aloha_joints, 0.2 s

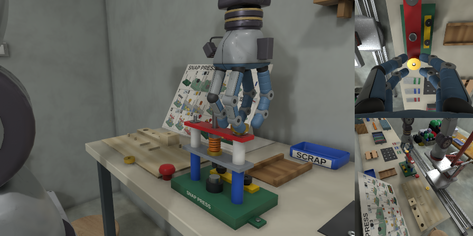R joints 5 4 129 0 48 -5, 665 -34 1000, 0 0 -100, 100 0 0, 23, tips 18 -20 147, 18 20 147, -18 20 146, -18 -20 147. Torso joints 374. Camera 325 -316 1104, 57 79 -22, 81 -59 -2
[0.094, 0.063, 2.247, 0.002, 0.832, -0.094, 0.18, 0.018, -0.020, 0.147, 0.018, 0.020, 0.147, -0.018, 0.020, 0.146, -0.018, -0.020, 0.147, 0.374]

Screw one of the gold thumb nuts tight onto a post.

[0.094, 0.063, 2.246, 0.002, 0.833, -0.618, 0.18, 0.018, -0.019, 0.147, 0.018, 0.020, 0.147, -0.018, 0.020, 0.147, -0.018, -0.020, 0.147, 0.374]
